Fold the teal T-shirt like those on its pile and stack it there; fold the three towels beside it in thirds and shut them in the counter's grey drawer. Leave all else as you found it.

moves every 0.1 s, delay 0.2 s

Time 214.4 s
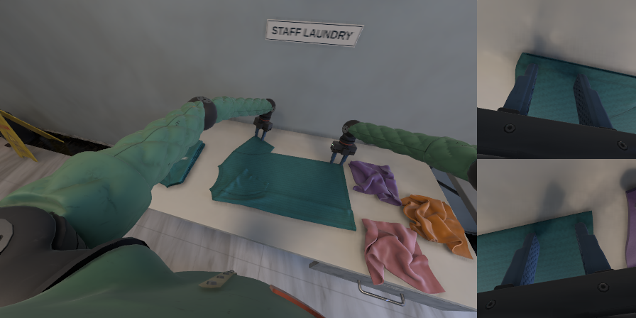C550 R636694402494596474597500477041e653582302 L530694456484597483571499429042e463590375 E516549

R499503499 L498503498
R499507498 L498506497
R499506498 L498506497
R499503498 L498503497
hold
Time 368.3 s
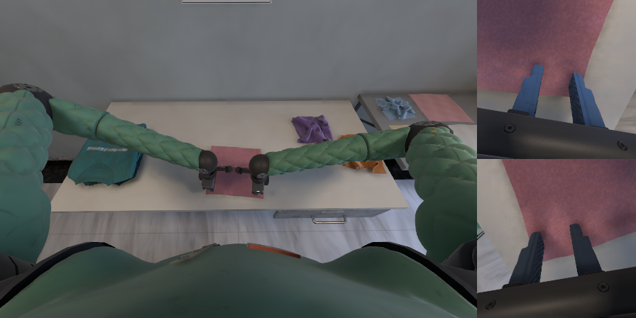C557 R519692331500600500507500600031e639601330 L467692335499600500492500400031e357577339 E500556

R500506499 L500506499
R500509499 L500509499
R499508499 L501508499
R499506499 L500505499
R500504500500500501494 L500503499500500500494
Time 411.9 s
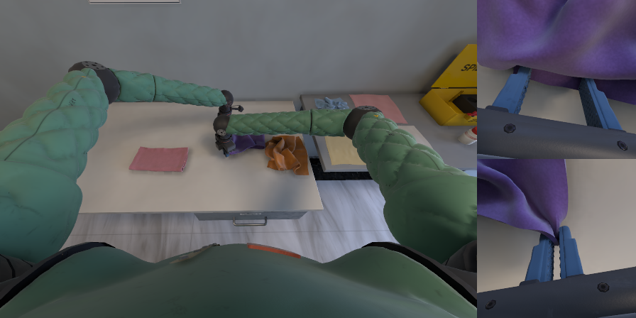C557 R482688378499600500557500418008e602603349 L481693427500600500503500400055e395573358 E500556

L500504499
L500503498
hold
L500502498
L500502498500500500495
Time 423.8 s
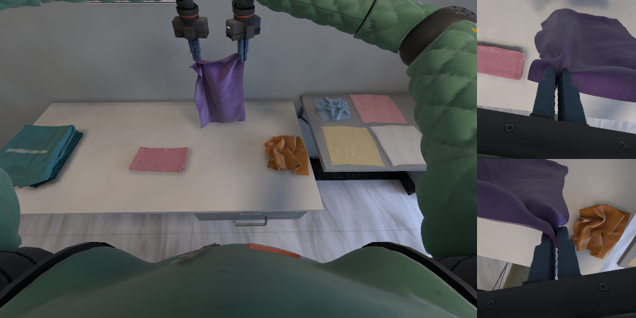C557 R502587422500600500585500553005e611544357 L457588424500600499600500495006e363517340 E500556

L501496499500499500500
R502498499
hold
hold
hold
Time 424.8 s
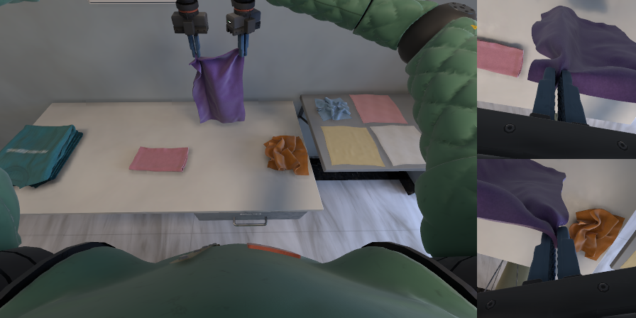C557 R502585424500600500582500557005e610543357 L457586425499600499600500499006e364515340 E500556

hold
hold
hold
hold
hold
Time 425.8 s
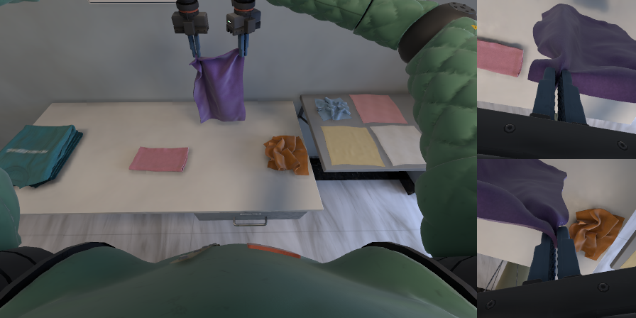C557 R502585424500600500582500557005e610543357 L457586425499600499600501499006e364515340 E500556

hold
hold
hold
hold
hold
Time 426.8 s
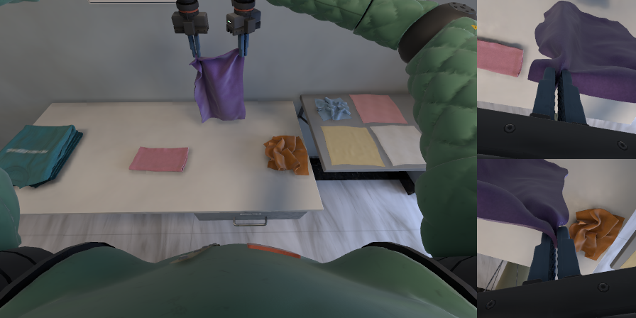C557 R502585424500600500582500557005e610543357 L457586425499600499600501499006e364515340 E500556

hold
hold
hold
hold
hold
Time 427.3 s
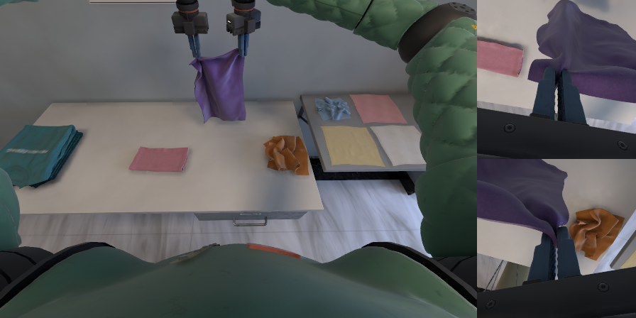C557 R502585424500600500582500557005e610543357 L457586425499600499600501499006e364515340 E500556

hold
hold
hold
hold
hold
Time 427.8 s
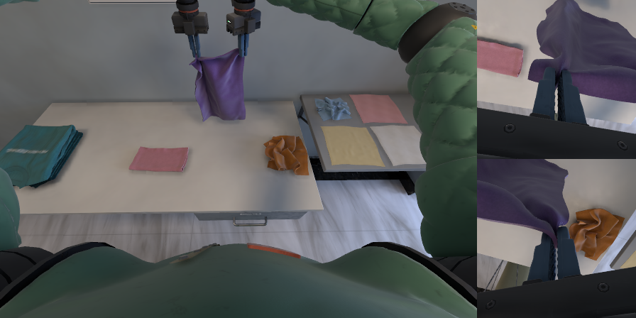C557 R502585424500600500582500557005e610543357 L457586425499600499600501499006e364515340 E500556

hold
hold
hold
hold
hold
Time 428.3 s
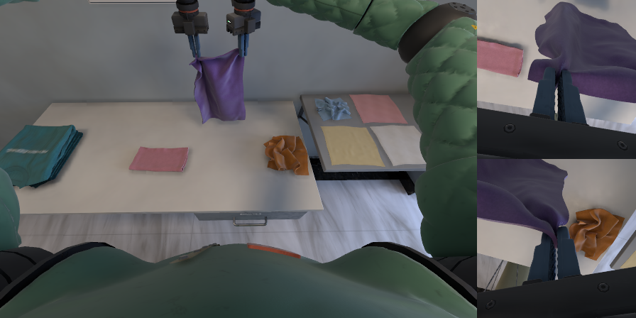C557 R502585424500600500582500557005e610543357 L457586425499600499600501499006e364515340 E500556

hold
hold
hold
R502504497501500500500 L500504497502499500500
R503510496502501500500 L500510495503499500500
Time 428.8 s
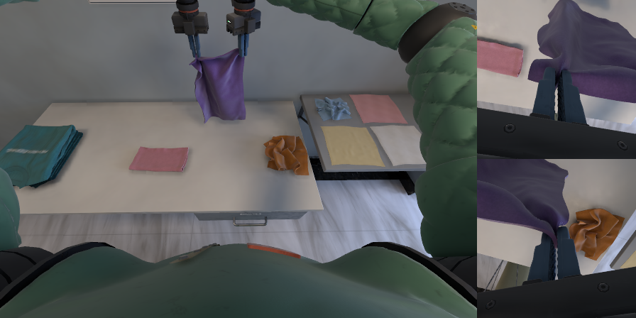C557 R502585424500600500582500557005e610543357 L457586425499600499600501499006e364515340 E500556

R503518493504503500500e503510499 L498516491504500500500e499509502
R503522491505504501500 L498520489505500500500e496510500
R503527486506505501500 L499525485506500499500e493513499
R503529483506504501500 L500528481507500499500e493514499
R502530477507503500500 L500529476507500500500
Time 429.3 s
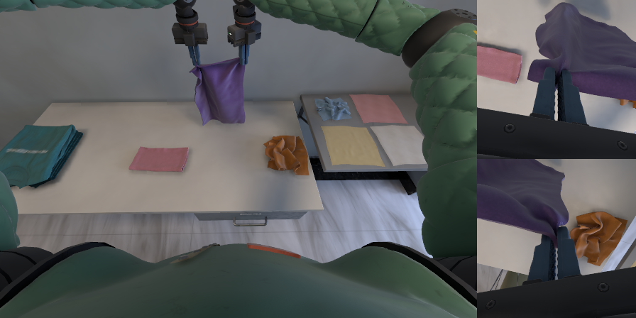C557 R503593422500600506585497553005e613545356 L456594422500600506600500500006e361517338 E500556

R501530472506501500500 L501529471507500500500
R501528468506500500500 L501529468506500500500
R502527468506500500500 L500527467506499500500
R501528467505500500500 L500527468505500500500e494513498
R502529468504500500500 L501529469504500500500
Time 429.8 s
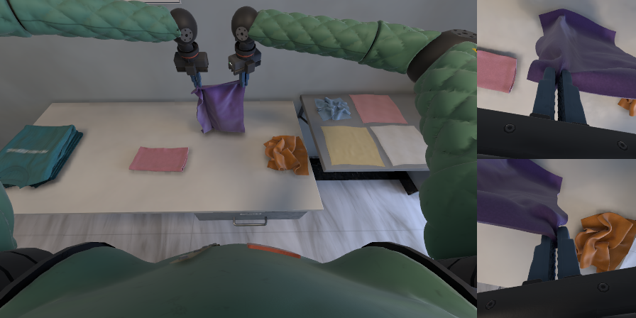C557 R504609409500599517587491549005e620553353 L456610409500598517600500499006e353522334 E500556

R501530469503500501500e505516496 L501530469
R501532469502500500500 L501531469502500500500
R501530470 L500530470
R501531469501500500500 L501531469501500500500e500516503
R501531469502500500500 L501531469501500501500
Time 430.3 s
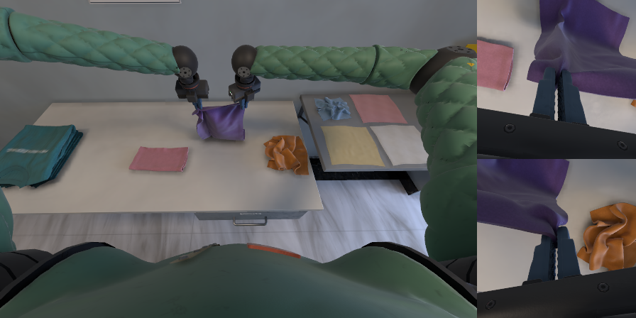C557 R503625394500597523586488549005e625560350 L456625393501597523600499500006e348528331 E500556

R502532469502500500500 L501532469502500501500
R502532469 L501531469
R501531470501500500500e500521496 L500531469501500500500e500521503
R500532469500500500500e499520496 L500532469500500500500e503520503
R500531469499500500500e499521496 L500531471499500500500e503520504
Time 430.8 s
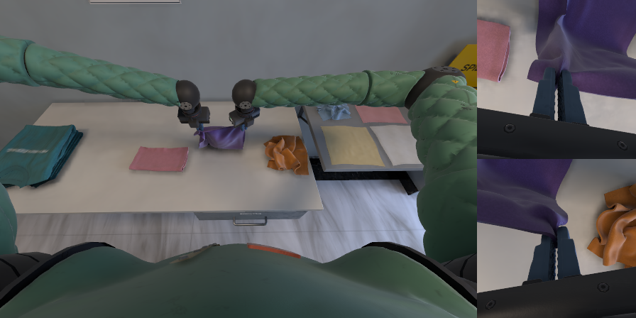C557 R504642379500597525586487549005e627571348 L456642378500597525600500500006e346537331 E500556

R501533469498500500500e499524495 L501532470498500500500e503522503
R501533469497500500500e499523495 L501533469497500500500e504523504
R501532470497500500500e498522495 L501532469497500500500e504523504
R501532470497500500500e499523494 L501531470497500500500e504523505
R501532469497500500500e498523494 L500531469497500500500e504524503
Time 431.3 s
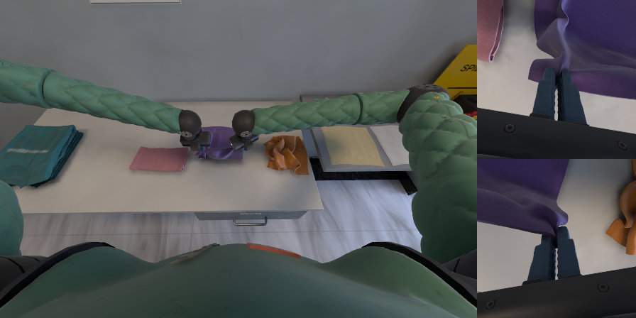C557 R504659363500597522586489549005e627582345 L456660364501597522600500500006e346548332 E500556

R502531468497500500500e498522494 L500532468497500501500e505524503
R501531466496500500500e498522493 L500531467496500501500e504524504
R501531466495500500500e498523492 L501530467495500500500
R501530466494500500500e498522492 L501530466493500500500e499535494
R501529466493500500500e498521492 L501529465493500500500e497538491
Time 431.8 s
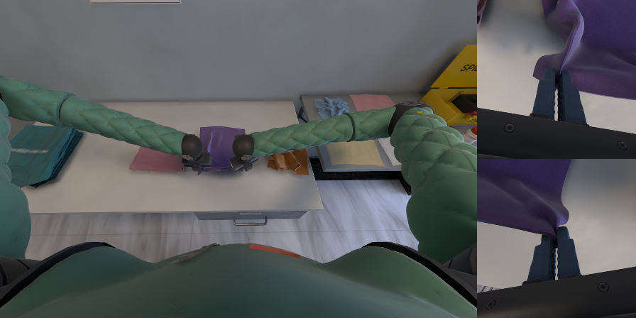C557 R504676348500599516586492550005e626593342 L456676348500599517600500500006e347559333 E500556

R501526464492500500500e498520492 L500526463493500500500e499531494
R501520464493500500500e499517493 L500519465493500500500e502518498
R501514467494500500500e499514494 L501514468494500500500e503513499
R501509472496500500500e499511495 L501509472496500500500e502510499
R501505478497501500500e500508496 L501505477497500500500
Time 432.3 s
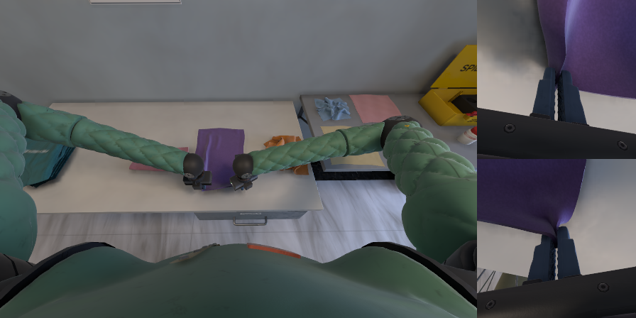C557 R504689330500600505586498550005e625603338 L456689331500600504600500500006e346574329 E500556

R501503482e500506497 L500503482
R501500490499500500500 L500500490
hold
hold
hold
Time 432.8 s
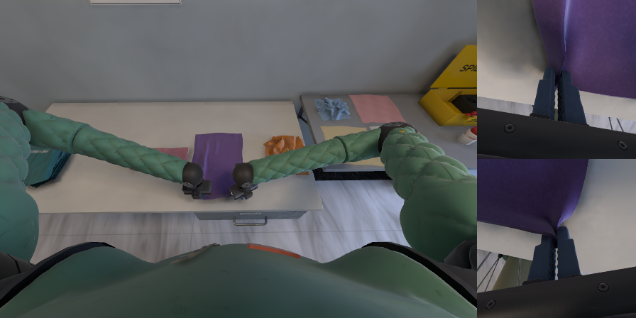C557 R504692322500600501587499550005e625608337 L456692323501600501600499500006e346578328 E500556

L501499499
hold
R501499500 L500500499
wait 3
R501496500 L501493501
R501493501 L501487502
R501490501 L501480503
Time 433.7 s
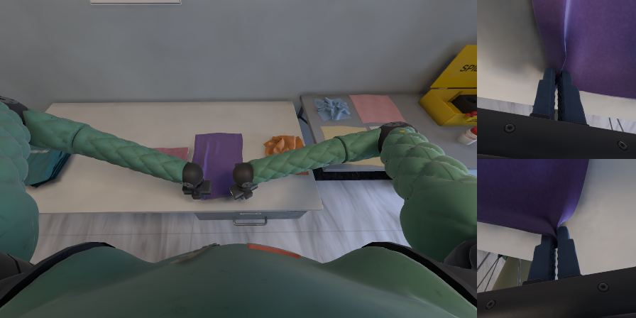C557 R504692322500600500587500550005e625608337 L456692323501600501600499500006e346578328 E500556

R501489501500500500526 L500477503500500501535
R503487499 L493478500
R506486496500499500532 L487480497500502500537e488482491
R506480493500496501500 L488481495499507500500e488482492
R505473492500492501507 L493479497499512501505e490486494
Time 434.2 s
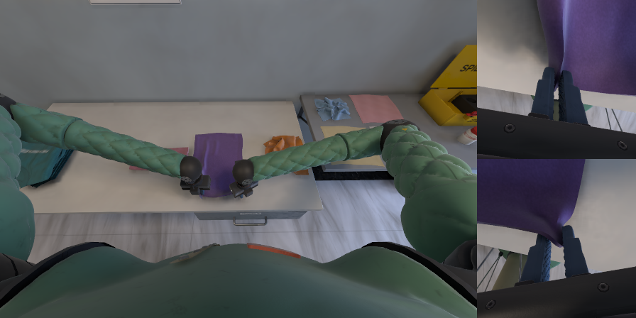C557 R504687323500600500587500550026e625606337 L455683324500600501600500500018e343572327 E500556

R504464493500490500500 L496475497499516501500
R503460495500489500500e502473511 L496472499500517501500
R502466497499489500500e501475510 L496475500500517501500
R501476500499490500500e500480508 L496480501500517500500e493489494
R500482504500490500500 L496483504499517500500e490498489
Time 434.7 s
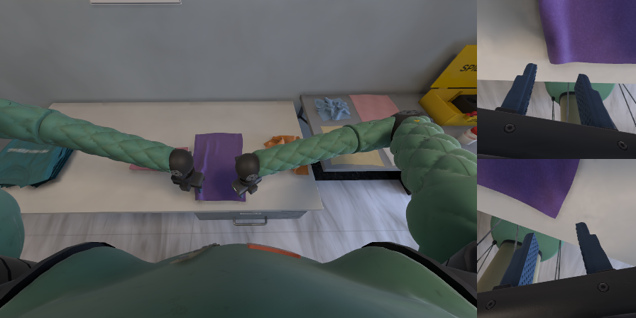C557 R506673320499600501579500561044e628597340 L451672323500600500598500479044e337563323 E500556

R499484508500490500500 L495486507499517500500
R497485513500489500500 L495486513500517500500
R497486517500489500500 L495486517500517500500
R497488521500490500500 L496486521500517500500
R496488525500490500500 L497487524500517500500
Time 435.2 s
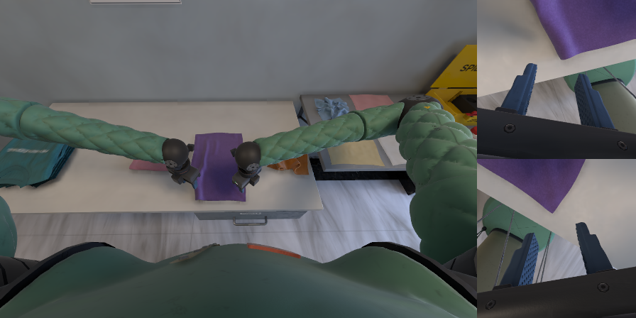C557 R506663324499600500567500575044e628588344 L448663327500600499587500450044e334558319 E500556

R495489528500490500500 L496488527501517500500e505483505
R494490531500490500500 L496490529500517501500
R493491533501490500500e493485508 L495491532500516501500
R493493535501491500500e492487508 L496493533500516500500
R493495533500492500500e491488508 L496494530500514500500
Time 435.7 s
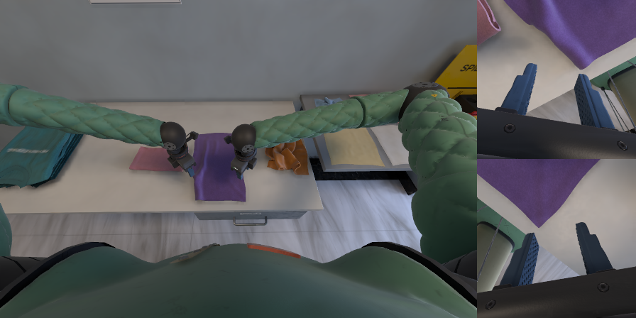C557 R503658337500600499552501585044e626580347 L445658339500600499568500427044e334550319 E500556

R493496531500493500500 L497495528501512500500
R494496528500493500500 L498496525501510500500
R496497523501495500500 L499497521500509500500
R497498519501496501500 L499497517500507500500
R497499514500497501500 L500498512500505500500
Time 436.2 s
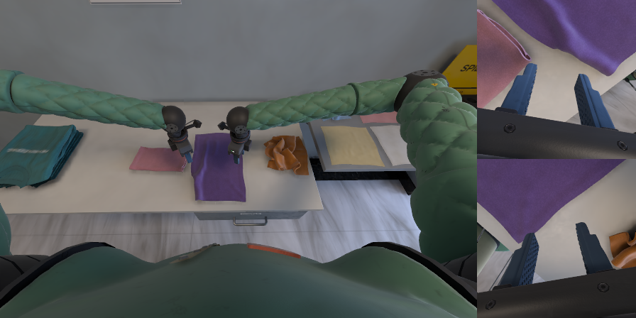C557 R499656354500600499539501592044e622574350 L443656355500600500549500413044e336545321 E500556

R498499507500498500500 L500499506
hold
hold
L501498499
hold
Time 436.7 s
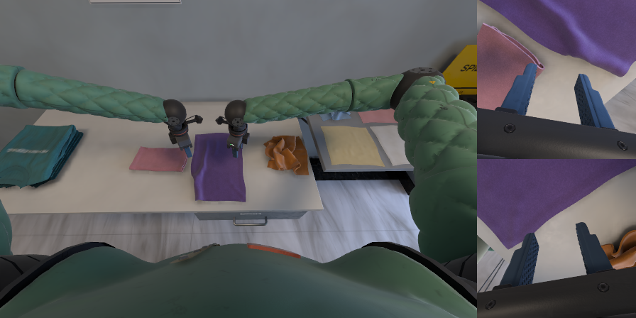C557 R497656360500600499535501594044e620573351 L442656361500600499542499409044e337545322 E500556

hold
R502501494500499500500 L504502493501501500500e506501506
R502505487500498500500 L508505486501503500500
R503509478500496500500 L513508478500505500500
R504512473500495500500 L516511472500506500500
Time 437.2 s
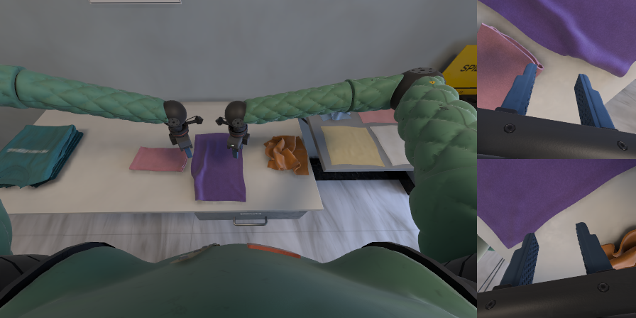C557 R497656359500600500534500594044e620573351 L443657359500600500541500409044e337544322 E500556

R505514468500494500500e501511497 L518514468500507500500
R504516465501493500500e500510498 L520517464500509500500
R504518464500493500500e499514497 L521519464500510500500
R504520466500492500497e499515497 L520520465500510500497
R504523467500491500500e498516497 L520522466500511500500e514532512
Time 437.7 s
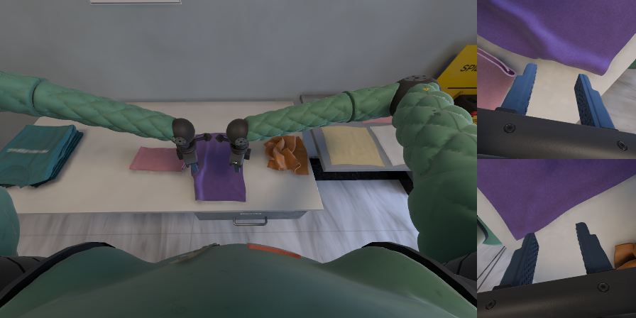C557 R499664344500600500524500597044e621578350 L451664345500600500529500404044e341549327 E500556

R504524469500490500500e497516497 L518524468500512500496e512537509
R503528472500489500500e496517497 L515528472500514500500
R502530479500489500500e496517497 L512530479501514500500
R502532487500491500500e494517497 L508532488501511500500
R502532494500495500500e496516497 L504532494500507500500e506529500
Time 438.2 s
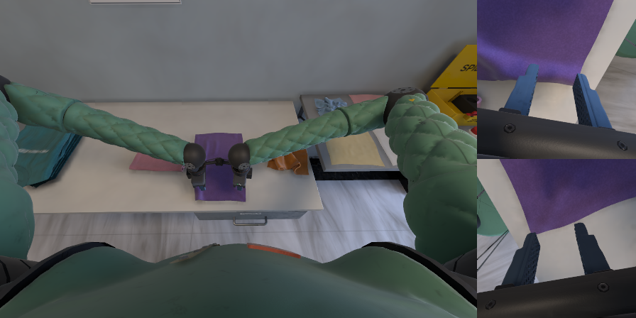C557 R500677329500600500507500600041e620586349 L460677330500600500508500400040e348563333 E500556

R501525499e497512497 L501524499e497531491
R501518499 L500518499e496525491
R500509499 L500509499e501512497
L501503498
R501499499
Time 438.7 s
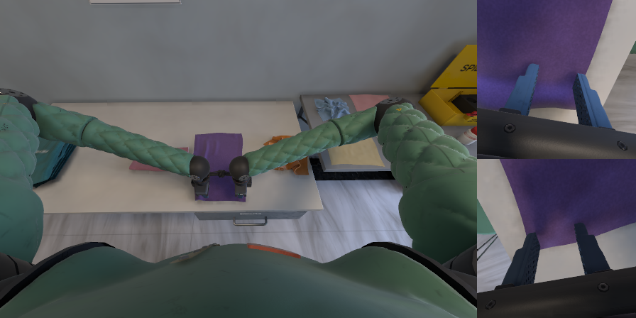C557 R501690327500600500501500600041e617593347 L461690328500600500499500400040e351576333 E500556

hold
R501500499 L501500499
R500504499 L501503499
R500508499 L501508499
R501510499 L501510499
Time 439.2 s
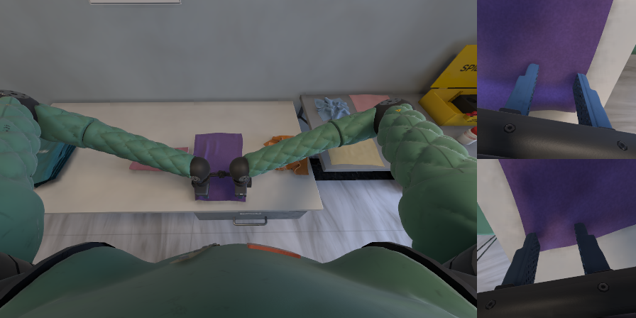C557 R500691327500600500501500600041e617594347 L461691328500600500499500400040e351578333 E500556

R501511499 L501510499
R501508499 L501507499
R501505499500500500493 L501504499500500500493
R501504500 L501503500
R501502501500500500490 L501502502500500500490
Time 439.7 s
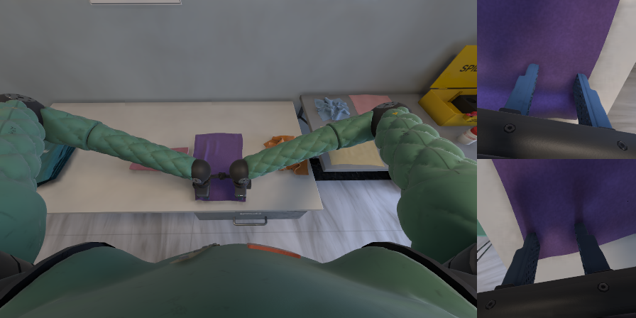C557 R500695328500600500501500600041e617597347 L461695328500600500499500400040e352580333 E500556

R502502502 L500502503
R502502503500500500492 L500501503500500500493
R501501503 L500501502
R501501502500500500496 L500501502501500500496
R501501503 L500501503
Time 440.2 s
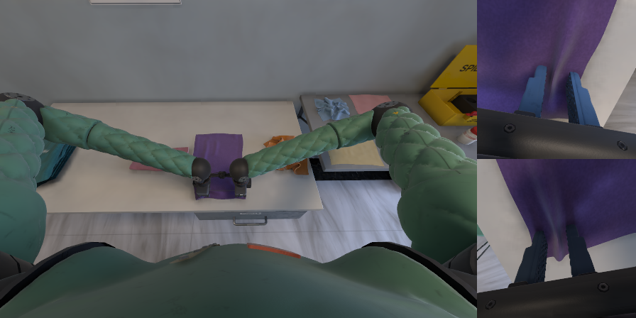C557 R500695329500600500501500600023e617596347 L461695329500600500499500400024e352580334 E500556

R501501503501500500495 L500501503500500500494
R501501503 L501501503
R501501503500500500495 L501501502500499500496
R501501503 L500501502
R501501503500500501497 L500501503501500500496
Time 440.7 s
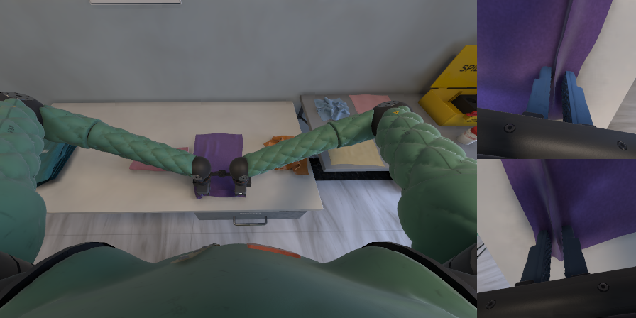C557 R500695330500600500500500600009e617596347 L462695331500600500499500400011e352579334 E500556

R501501503 L500501503
R501501503 L501501502
hold
hold
L500501500
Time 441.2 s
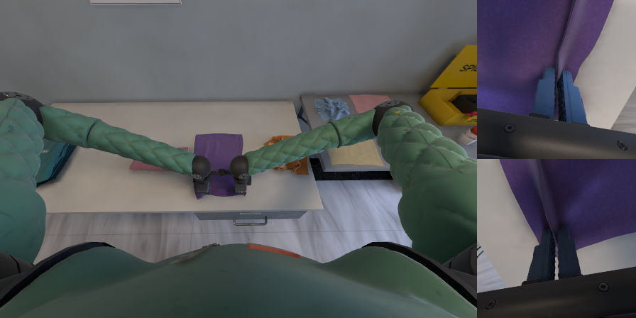C557 R500695332499600500500500600005e617596347 L462695332500600501499501400006e352579334 E500556

R501502500
hold
hold
R501501500
hold
hold
R501502500
hold
hold
R501501500
hold
hold
hold
R501502500
hold
hold
hold
R501501500
hold
hold
hold
R501502499
hold
hold
R501501500
hold
hold
R501502499
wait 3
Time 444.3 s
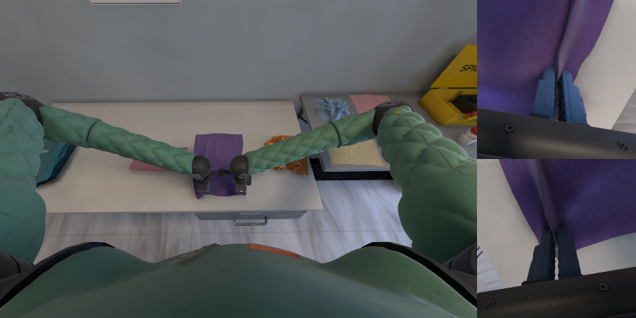C557 R500695332499600500500500600005e617596347 L462695332500600501499501400006e352579334 E500556

R501501499
hold
hold
R501502500
hold
hold
hold
R501501499
hold
hold
R501502499
hold
hold
hold
R501501500
hold
hold
R501502499
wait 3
R501496500499500500500 L500496501498500500500
R501490502497500500500 L500490503496500500500
R501483506495500500500 L501483506495500500500
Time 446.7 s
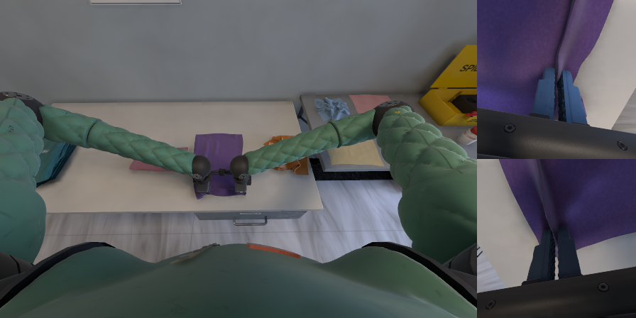C557 R500695332499600500500500600005e617596347 L462695332500600500499500400006e352579334 E500556

R501478510493500500500 L502477509493500501500
R501475513490500500500 L501475513490500501500
R501475516487500500500 L501476516487500500500
R501478518484500500500 L501478519484500500500
R501480521482501500500 L501480521482500500500
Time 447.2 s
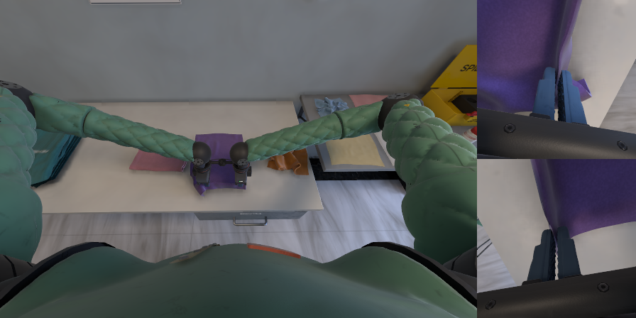C557 R501685336500599487500513599005e619590348 L461685337500599487499487401006e351572335 E500556

R501483523481501500500 L501483523481500501500
R501486524481500500500 L501485524482500501500e516498513
R500491523481500500500 L501491523482500500500e519503514
R501496520483500500500 L501495520483499500500
R501498512489500501500 L501498512488499500500
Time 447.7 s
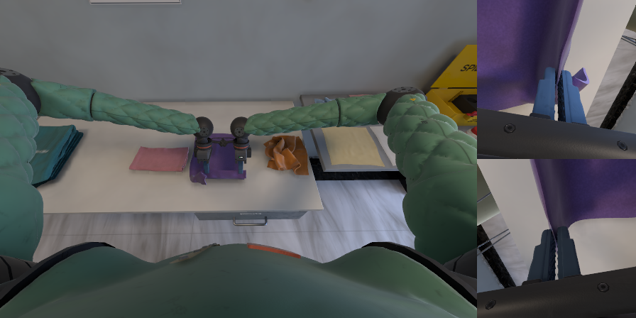C557 R500677348500590457501543590005e619586349 L462677348499590457499457410006e355567339 E500556

hold
R501498499
hold
hold
hold
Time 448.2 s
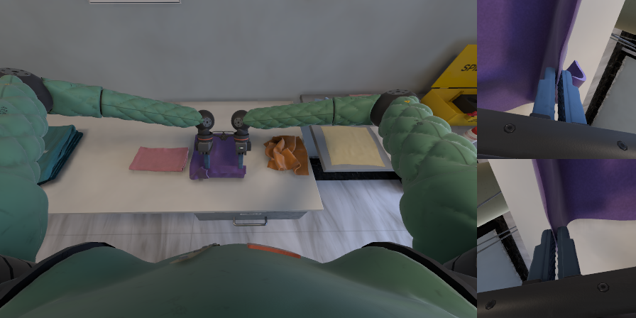C557 R501676352499584445500555584005e616588349 L462676352500584445500445416006e359568341 E500556

R500500500 L500500501
hold
hold
hold
hold
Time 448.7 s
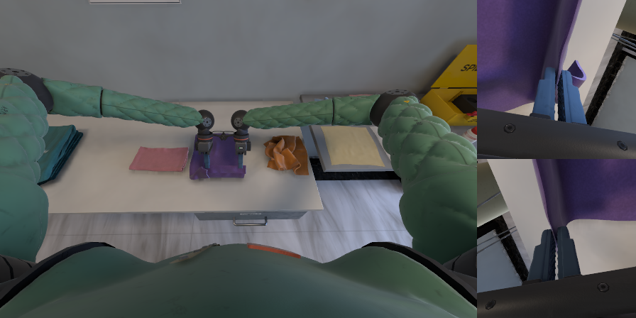C557 R500676352499584445500555584005e616588349 L461677353500584445500445416006e359569341 E500556

R501500508492500500500e488505504 L501499507493501500500
R501502517485500500500 L501501516486501500500
R501505523481500500500 L502504522481501500500
R501508522481500500500 L502508522481500501500
R501511521483500500500 L502510521484500501500
R501513520487500500500 L501513520487500500500e533523513
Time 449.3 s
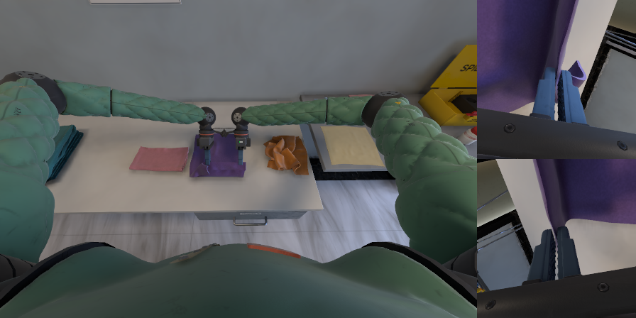C557 R500677359499573432501568573005e610592351 L461677359500574433499433426006e365573345 E500556

R501516518490500500500 L501515518490500500500
R501516515493500500500 L501516515492500500500
R501515511495500500500e472514503 L501515512495500500500
R501511508497500500500 L501511508497500500500
R501506504498500500500 L501505504
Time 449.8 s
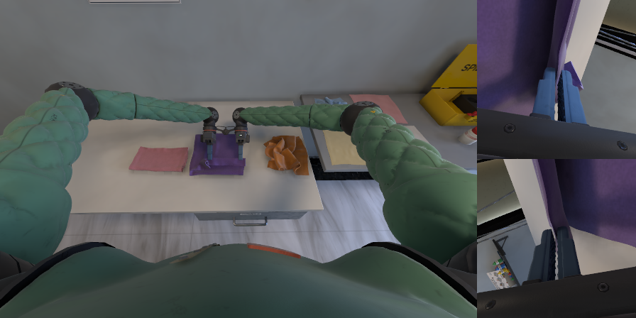C557 R501685368499556417501583556005e598601351 L462685369500556417499417444006e378583349 E500556

hold
hold
hold
L500499499
hold
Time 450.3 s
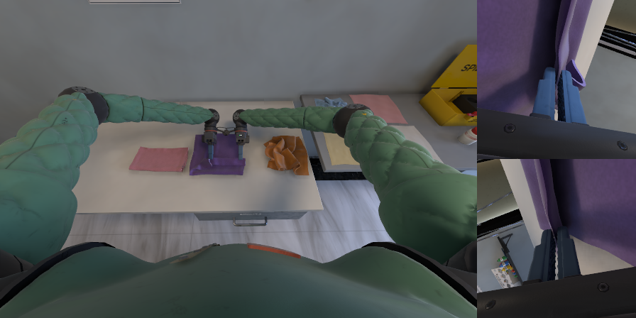C557 R501689371499552415500585552005e595603351 L462688371500554416499416446006e382587349 E500556

R500498501501500500526 L500498501500500500525
R500495503 L501495503501500500500
R501493508503500500529 L501494508503500500500
R501494514506500500500 L501494515505500501500
R501495521508500500504 L501496523508500501500e514496508
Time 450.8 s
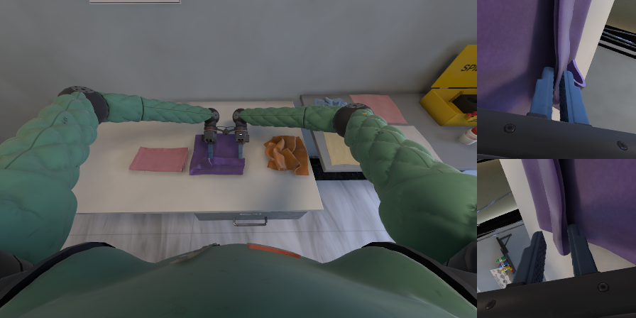C557 R501688372499553415500585553034e595603351 L462688372500555416499416445020e382586349 E500556

R501496527509500500500e484491508 L501496529509500500500e516495510
R501496530511500500500e485489509 L500496528511500500500
R500496529513500500500e488488508 L501495522513500500500
R500496527515500500500 L500494515515500500500
R500495525517499500500 L500492511516500500500
